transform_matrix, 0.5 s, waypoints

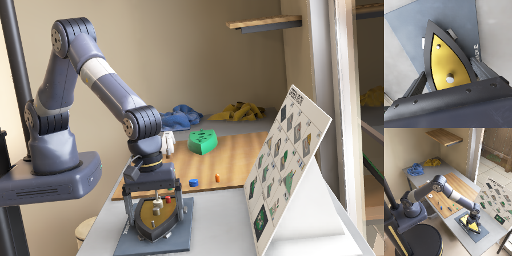R 420 -430 828, 0 1 -100, -100 1 0, 102. Base. Camera 591 -1496 1269, -6 97 -22, 99 3 -12
matrix: -0.010 -1.000 0.000 0.420 -1.000 0.010 0.005 -0.430 -0.005 0.000 -1.000 0.828; gripper: 0.102
base: 0.000 0.000 0.000

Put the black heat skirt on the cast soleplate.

matrix: -0.011 -1.000 0.000 0.420 -1.000 0.011 0.003 -0.430 -0.003 0.001 -1.000 0.828; gripper: 0.110
base: 0.000 0.001 0.000
